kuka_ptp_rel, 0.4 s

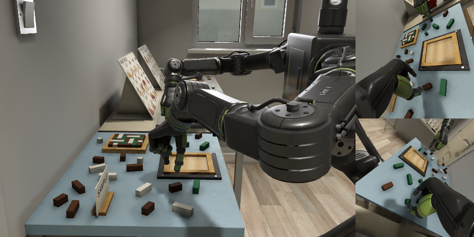R joints 67 60 -70 88 114 -77 -73, 452 -266 51, -1 0 -100, -9 100 0, 19, tips 15 23 125, 15 71 125, 6 43 74, -10 40 66, -22 39 60. L joints 72 60 -79 124 -108 55 -166, 415 145 74, 0 1 -100, -63 78 0, 21, tips 15 -22 125, 15 -71 125, 6 -44 74, -10 -40 66, -22 -39 60. Torso joints 320. Base. Camera 318 912 419, 10 -95 -28, -99 -11 1

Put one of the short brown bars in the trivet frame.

R: PTP_REL {A1 -0.64, A2 -0.09, A3 -0.07, A4 -0.20, A5 -0.20, A6 0.48, A7 -0.48}
R: GRIP(19.4)
L: PTP_REL {A1 -3.12, A2 1.08, A3 -1.46, A4 -0.76, A5 -0.68, A6 -3.64, A7 -4.57}
